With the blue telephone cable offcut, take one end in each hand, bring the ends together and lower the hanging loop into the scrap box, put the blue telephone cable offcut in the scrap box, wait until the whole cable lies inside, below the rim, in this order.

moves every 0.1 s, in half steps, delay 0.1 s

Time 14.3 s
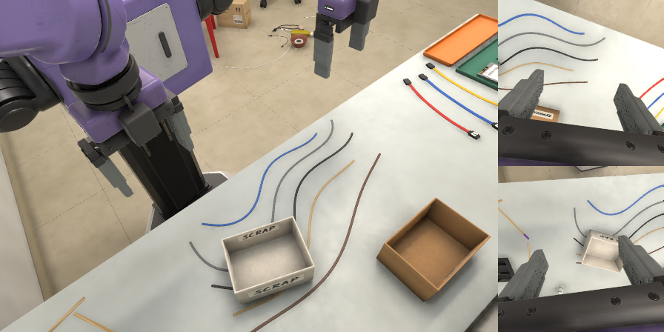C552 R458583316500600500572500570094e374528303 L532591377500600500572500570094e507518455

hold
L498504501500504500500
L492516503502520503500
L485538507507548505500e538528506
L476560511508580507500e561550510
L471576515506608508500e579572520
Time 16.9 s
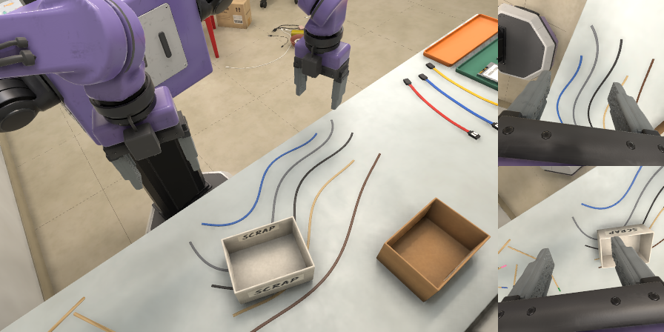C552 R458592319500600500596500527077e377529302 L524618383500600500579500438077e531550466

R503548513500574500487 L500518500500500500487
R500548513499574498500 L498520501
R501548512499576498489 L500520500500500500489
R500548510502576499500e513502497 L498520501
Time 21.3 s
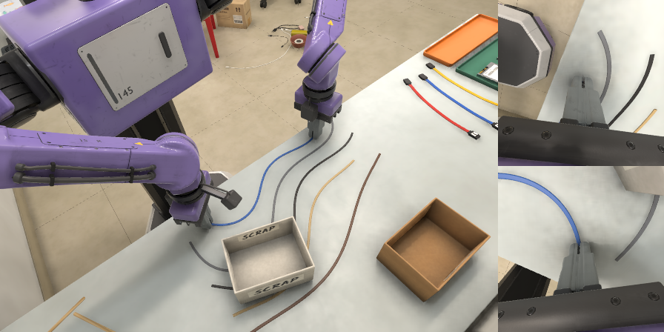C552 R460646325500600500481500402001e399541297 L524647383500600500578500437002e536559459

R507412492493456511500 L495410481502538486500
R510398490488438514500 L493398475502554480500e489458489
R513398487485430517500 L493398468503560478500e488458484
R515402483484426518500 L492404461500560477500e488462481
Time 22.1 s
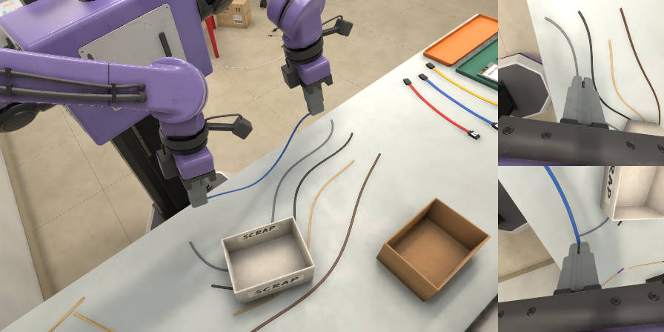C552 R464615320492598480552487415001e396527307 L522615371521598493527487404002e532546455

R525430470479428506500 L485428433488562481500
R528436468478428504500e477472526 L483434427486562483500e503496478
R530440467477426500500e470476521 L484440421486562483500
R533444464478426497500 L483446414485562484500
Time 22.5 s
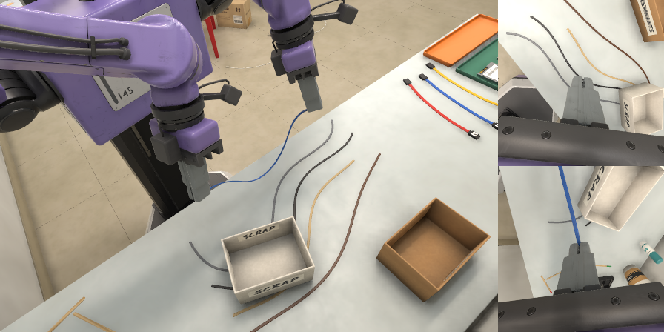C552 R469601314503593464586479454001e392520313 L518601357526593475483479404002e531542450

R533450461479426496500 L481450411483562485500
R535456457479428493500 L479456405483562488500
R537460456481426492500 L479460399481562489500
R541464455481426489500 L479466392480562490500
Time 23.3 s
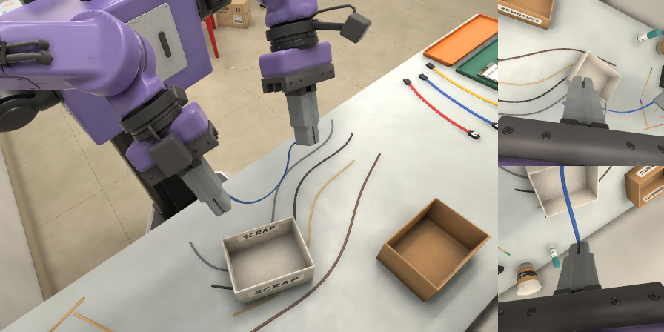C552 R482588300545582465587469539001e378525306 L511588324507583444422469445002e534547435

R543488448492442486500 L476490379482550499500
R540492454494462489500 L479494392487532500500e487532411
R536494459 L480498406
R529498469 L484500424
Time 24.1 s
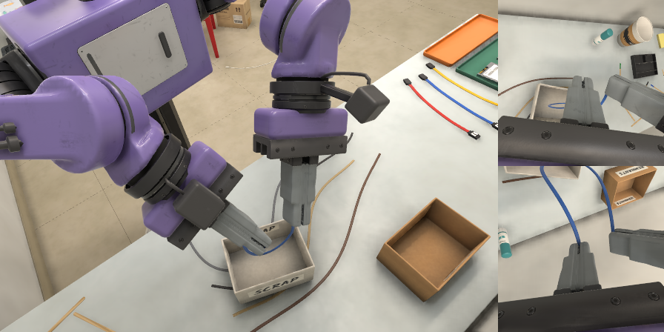C552 R494586286561577478567466566001e378535297 L504586292491577437410466472002e528554408

hold
R500498500
hold
hold
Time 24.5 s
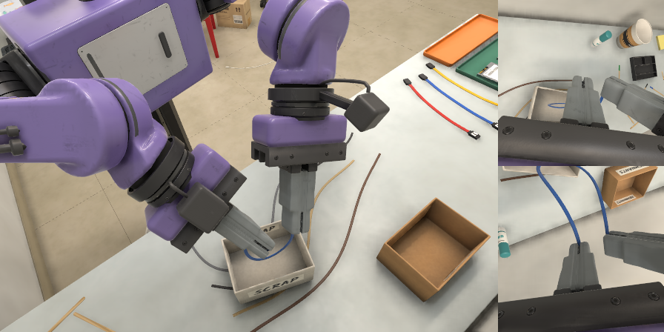C552 R495586286561576478567466566001e378535297 L504586291491577436410466472002e527554407

hold
hold
R498508501 L500508500
R498520501 L500520500
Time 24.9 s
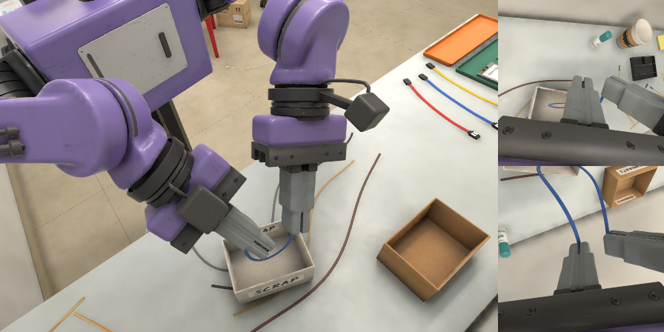C552 R495586286561576478567466566001e378535297 L504586291491577436410466472002e527554407

R498540501 L500540500
R500556500501500502500 L500556500e509526498
R497570500 L498570501501500502500e510534497
R497580502502500503500 L497580502504500502500
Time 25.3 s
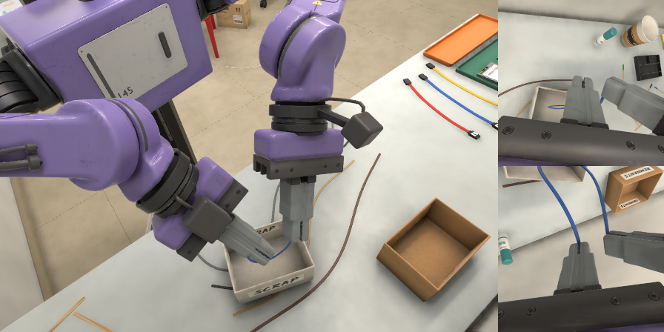C552 R494593286560577478567466565001e378537296 L504593291491577436410466472002e528556407

R493582508505500503500 L495582507505500503500
R491584512508500504500 L490582510508500504500
R488580517512500506500 L488580517512500509500
R486576524516500510500 L486574524516500510500
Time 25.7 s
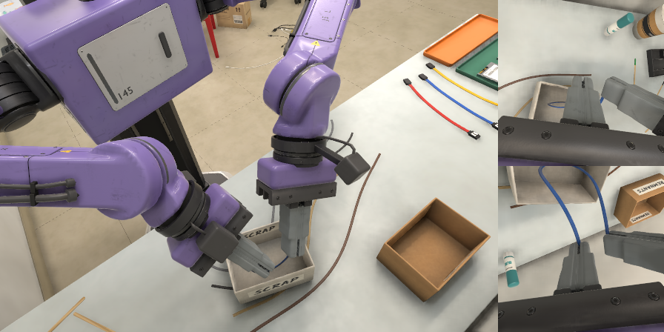C552 R493608287559579481568465564001e380540294 L503608292489579439411465470002e530562407

R485572530518502514500 L487564533517502512500e508528504
R489568534519502518500 L494548538517504512500e510524510
R494564535518504519500 L502532542515504513500e514524517
R500562536514506522500 L509522541511506514500
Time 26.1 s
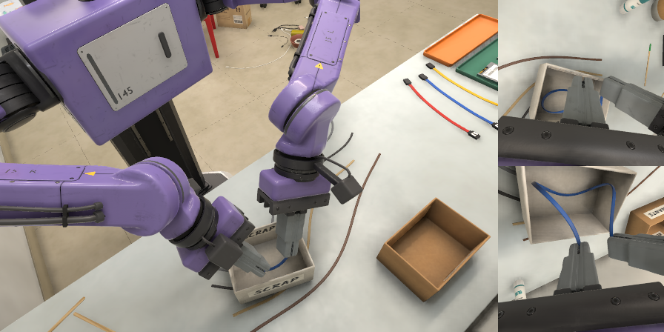C552 R491621292551585489572464560001e384544292 L501619298483583448413462468002e531566407

R504560535513508523500 L516514540508506514500
R507558532510508523500 L521508540507506512500
R509556531510508523500 L522502538506506511500
R511554530509506521500 L524502537506506511500
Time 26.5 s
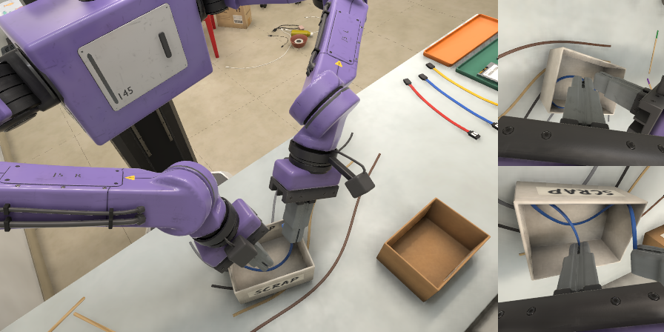C552 R492632298539592494579470554001e393546292 L504621305475584453416457468002e534569412

R510548525508506519500 L524500534505506509500
R510542523506506518500 L521498530503506510500
R508532517504504515500 L517498522
R505522513503502510532 L512498516501502504500
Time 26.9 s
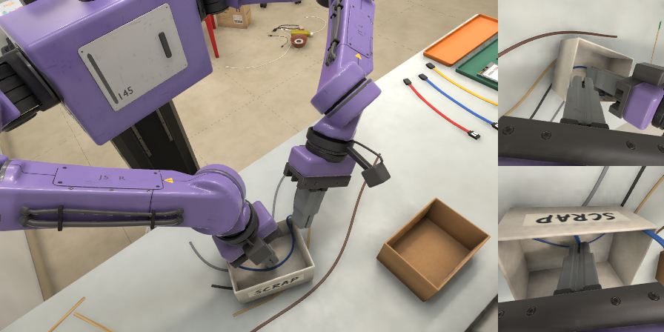C552 R494640302527596497584477549001e403550293 L508621311468584456417452470002e536571417

R502512506 L506498508501502502500
hold
hold
R502500499
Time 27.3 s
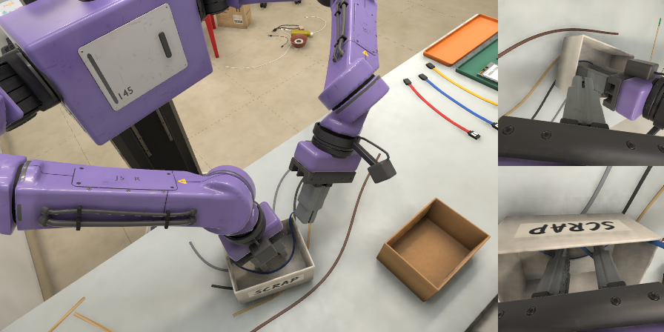C552 R494642304524597498585480548033e407551294 L509621312466583456417452471002e537571419

R510498490
R518496478
R523496471
R520496474
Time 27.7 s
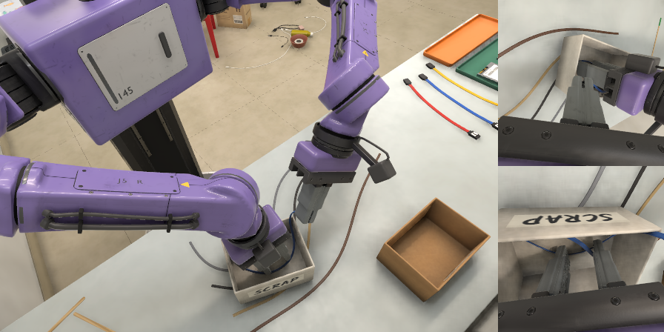C552 R496642301524597498585480548033e408552294 L509621312466583456417452471002e537571419

R510490484
R499478493
R489460499
R477444500500500497500e467464500
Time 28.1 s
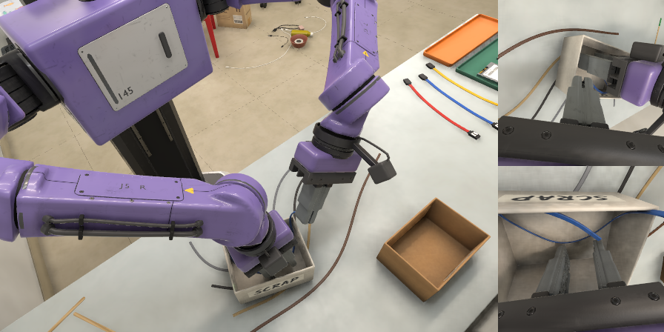C552 R498640298524597498585480549033e408553294 L509621312466584456417452471002e537571419

R462428500502500496500
R445418498503500495500
R429418497505498493500 L492502496502498499500
R416422497505496491500 L483504491503496495500
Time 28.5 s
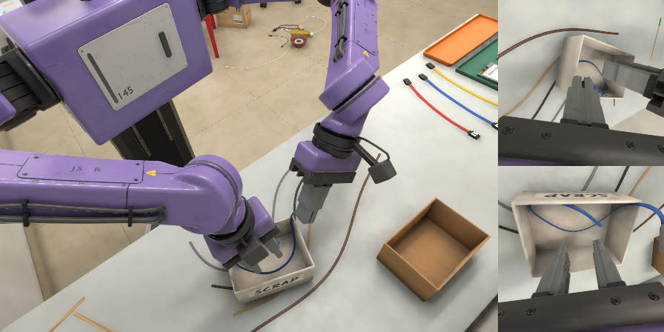C552 R491627298527596499584477548033e399546294 L509621312466583456418452471002e537571419

R404434494507496489500 L471506482508494491500
R397444492507496487500 L461508477511494489500e481484456
R391458491507496487500 L454514470515492486500
R391468491509496488500 L446524466515492483500
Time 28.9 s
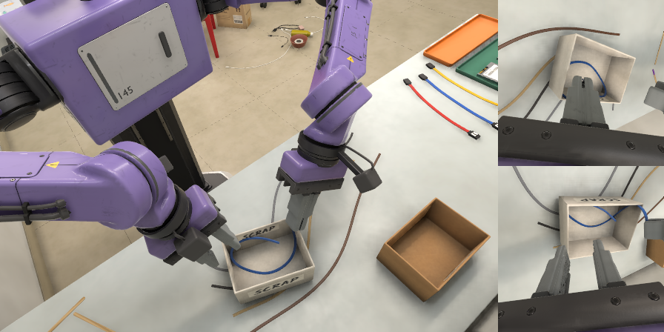C552 R474615297534594503581469549033e377543292 L504622309472587460416457466002e535569415

R403478492509496488500 L442536464520492480500
R417486494507496489500 L437550465523492477500
R446494496 L443562473522494480500
L454568480520496484500
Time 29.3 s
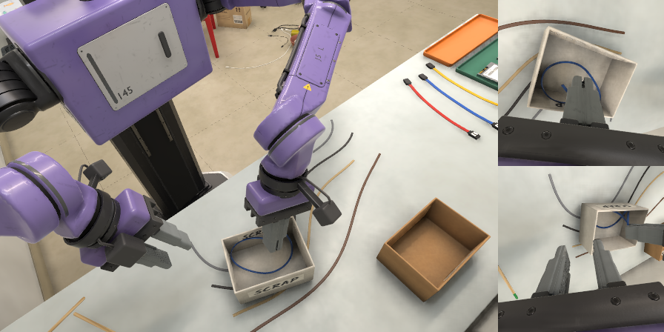C552 R458611296542591508577460550033e353552293 L493629303485594470414473457002e527565401

L470564491516500488500e459518451
R503500500501500502500 L483554498513502490500e470526462
L490538500508502494500e483522478
L493524501e490512487
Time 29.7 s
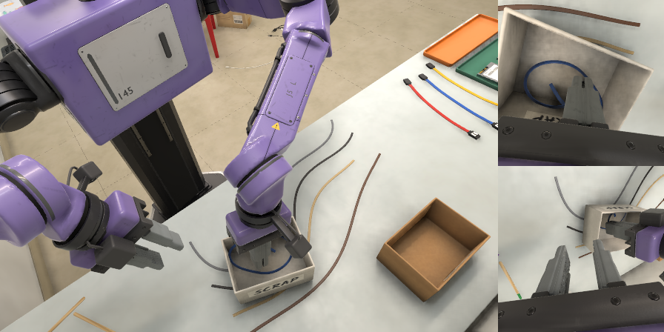C552 R456611296542590509577460550033e349554294 L488641301492598480412484455002e518569390

R498500501 L497512500502500499500
hold
L501500502
hold
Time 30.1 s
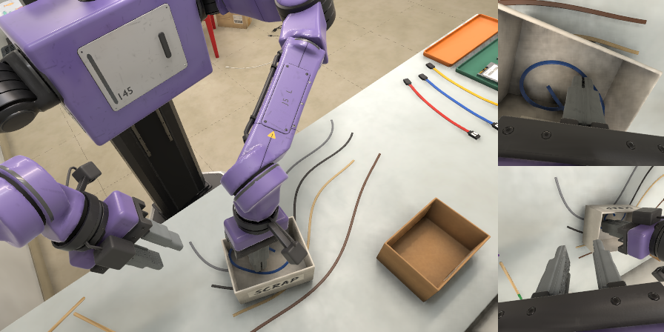C552 R456611296542590509577460550033e349555294 L488642301493598481412485455002e517569389

hold
L500500500500500500532
hold
hold
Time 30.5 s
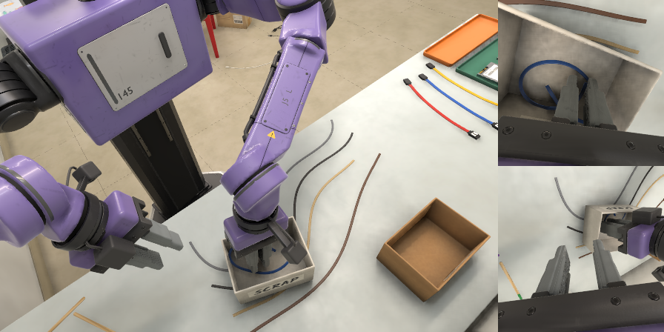C552 R456611296542590509577460549033e349555294 L487642301493598481412485455029e517569389

hold
L502500499
L507498487
L513498475
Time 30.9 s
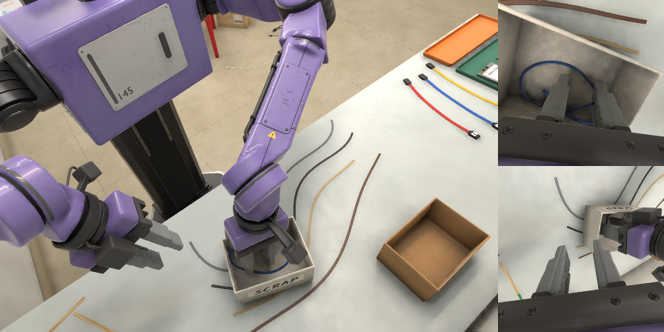C552 R456611296542590509577460549033e349555294 L488642300493598481412485455034e517569389

L514496469
L512496473
L509488483
L506478495
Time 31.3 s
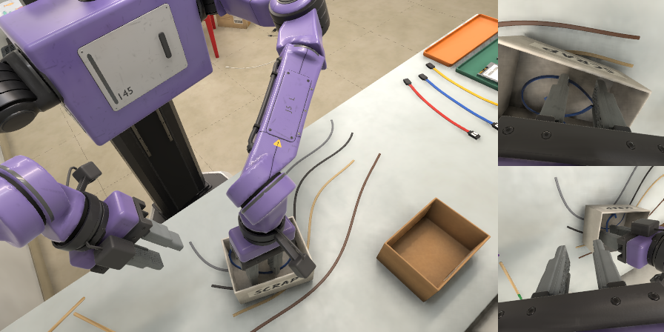C552 R456611296542590509577460549033e349555294 L490641296493598481412485455034e514571386

L506456508
L510438515
L518416526497500502500e530458535
L526406536495500504500e538454549
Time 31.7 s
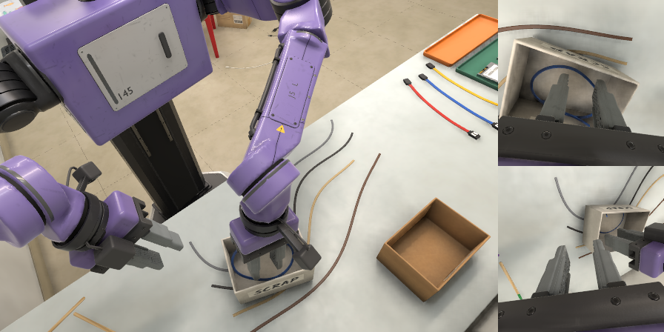C552 R456611296542590509577460550033e349555294 L491634297493598481412485455034e515567387

L540402548492500506500e551456569
L550410555489500506500e556464581
L558428558486500508500
L560448557487500510500
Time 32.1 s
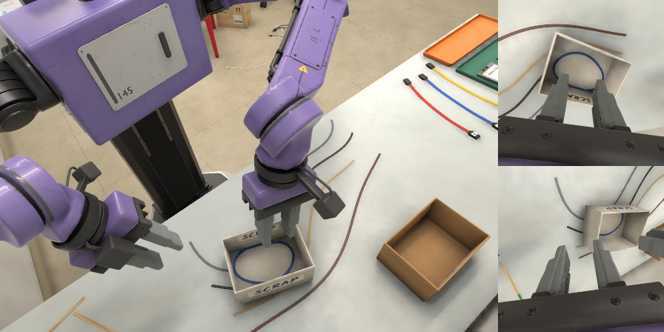C552 R456611296542590509577460549033e349555294 L498617305490596475413479456034e523559398

L551468546489500509500
L536482533492500506500
L519492518
hold
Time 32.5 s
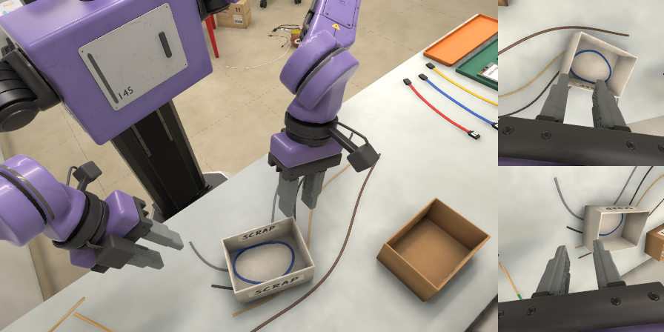C552 R456611296542590509577460549033e349555294 L507611313485594468414472458034e532558413

L501500502
hold
hold
hold
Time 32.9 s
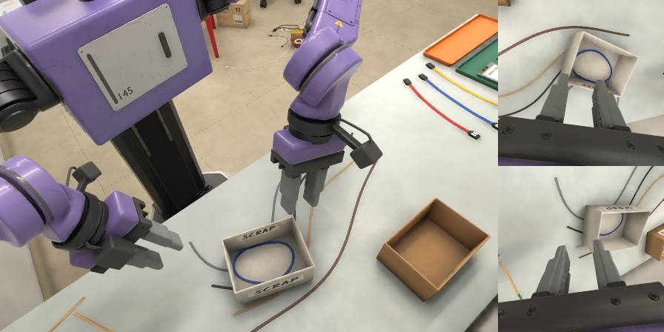C552 R456611296542590509577460549033e349555294 L507611313485594468414472458034e532558413

hold
hold
hold
hold
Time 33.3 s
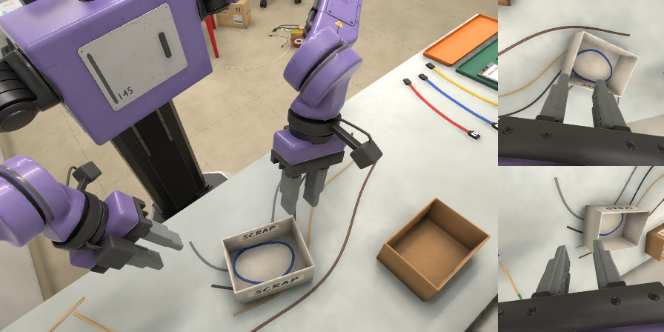C552 R456611296542590509577460549033e349555294 L507611313485594468414472458034e532558413

hold
hold
hold
hold
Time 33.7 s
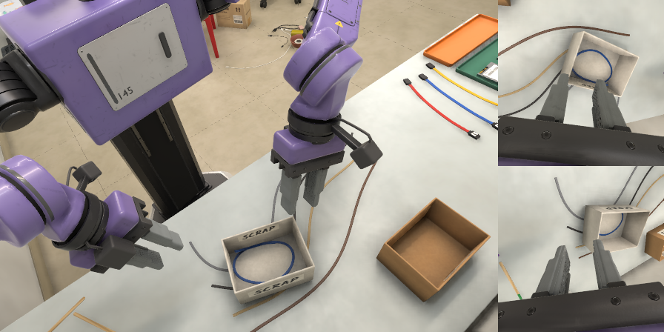C552 R456611296542590509577460550033e349555294 L507611313485594468414472458034e532558413

hold
hold
hold
hold
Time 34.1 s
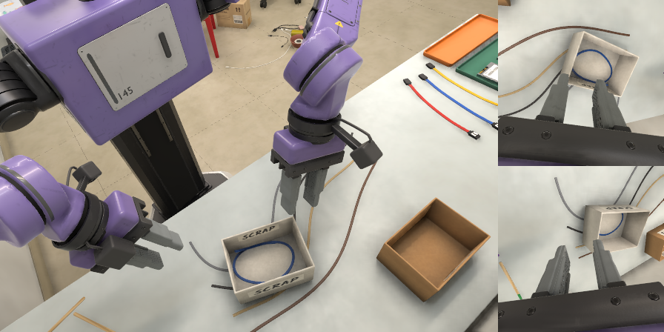C552 R456611296542590509577460549033e349555294 L507611313485594468414472458034e532558413

hold
hold
hold
hold
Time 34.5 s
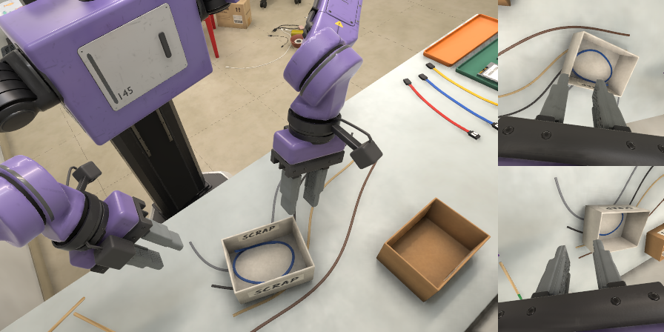C552 R456611296542590509577460549033e349555294 L507611313485594468414472458034e532558413

hold
hold
hold
hold
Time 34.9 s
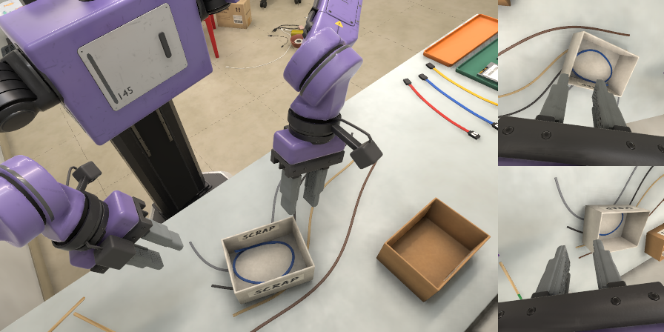C552 R456611296542590509577460549033e349555294 L507611313485594468414472458034e532558413

hold
hold
hold
hold
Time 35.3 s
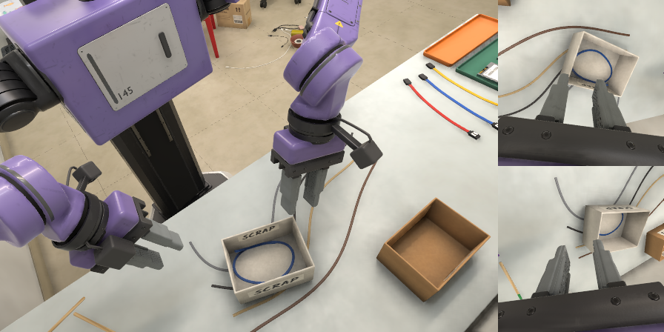C552 R456611296542590509577460549033e349555294 L507611313485594468414472458034e532558413

done
